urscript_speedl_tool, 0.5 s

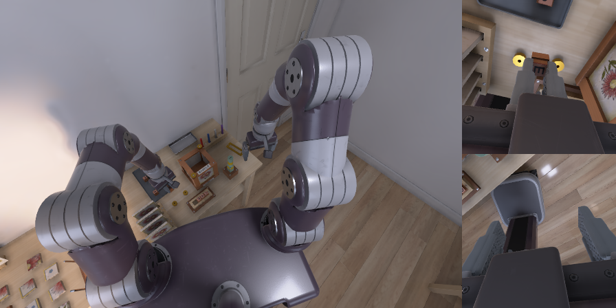R 105 602 382, 0 100 0, 96 0 28, 94. L -289 808 320, 4 100 -4, 66 0 75, 16. Base. Camera 902, 0 85 53, 100 0 0

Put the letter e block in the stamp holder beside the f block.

speedl(in_tool([0.000, 0.000, 0.000, 0.00, 0.00, 0.00]), a=5) # right
rq_move(0) # right
speedl(in_tool([-0.112, 0.037, 0.006, 0.12, -0.06, 1.58]), a=5) # left
rq_move(238) # left
set_base([0.000, 0.000, 0.000])
